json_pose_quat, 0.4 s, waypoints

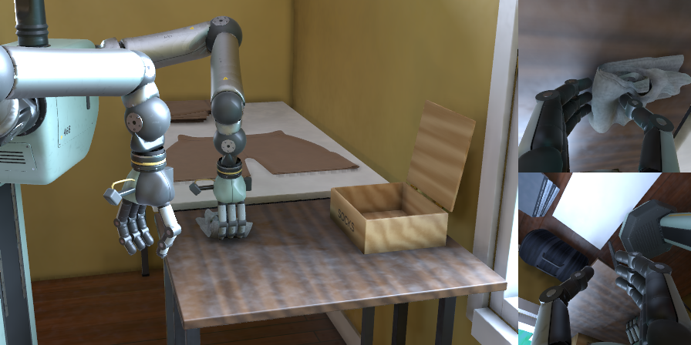R 377 -290 174, -3 1 -100, -91 42 3, 31, tips 0 -25 145, 23 24 147, 0 24 146, -23 24 146. L 435 161 26, -5 13 -99, -33 93 14, 40, tips 0 32 145, 23 -27 147, 0 -26 147, -23 -27 147. Base. Camera 722 -1385 677, -13 94 -31, 99 14 0
{"right": {"position": [0.377, -0.290, 0.174], "rotation": [0.008, 0.538, -0.843, -0.013], "gripper": 0.031, "thumb": [0.000, -0.025, 0.145], "index": [0.023, 0.024, 0.147], "middle": [0.000, 0.024, 0.146], "ring": [-0.023, 0.024, 0.146]}, "left": {"position": [0.435, 0.161, 0.026], "rotation": [0.013, 0.171, -0.983, -0.070], "gripper": 0.040, "thumb": [0.000, 0.032, 0.145], "index": [0.023, -0.027, 0.147], "middle": [0.000, -0.026, 0.147], "ring": [-0.023, -0.027, 0.147]}, "base": [0.000, 0.000, 0.000]}

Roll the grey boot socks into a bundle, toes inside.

{"right": {"position": [0.377, -0.290, 0.173], "gripper": 0.032, "thumb": [0.000, -0.026, 0.145], "index": [0.023, 0.024, 0.146]}, "left": {"position": [0.433, 0.166, 0.021], "rotation": [0.012, 0.170, -0.983, -0.064], "gripper": 0.030, "thumb": [0.000, 0.026, 0.144], "index": [0.023, -0.020, 0.146], "middle": [0.000, -0.019, 0.146], "ring": [-0.023, -0.019, 0.146]}}
